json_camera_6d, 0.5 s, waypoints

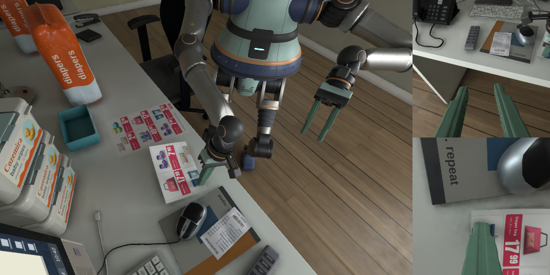R -15 137 702, -33 69 64, -86 6 -51, 0. L 293 -10 617, -44 90 4, -84 -43 32, 35. Camera 645, 4 -63 -77
{"right": {"position": [-0.015, 0.137, 0.702], "rotation": [0.388, 0.718, -0.577, -0.860, 0.058, -0.507], "gripper": 0.000}, "left": {"position": [0.293, -0.010, 0.617], "rotation": [-0.304, -0.111, -0.946, -0.844, -0.429, 0.322], "gripper": 0.035}}

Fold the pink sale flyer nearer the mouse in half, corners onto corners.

{"right": {"position": [-0.021, 0.119, 0.700], "rotation": [0.388, 0.718, -0.578, -0.861, 0.058, -0.506], "gripper": 0.000}, "left": {"position": [0.293, -0.010, 0.617], "rotation": [-0.304, -0.111, -0.946, -0.844, -0.429, 0.322], "gripper": 0.035}}
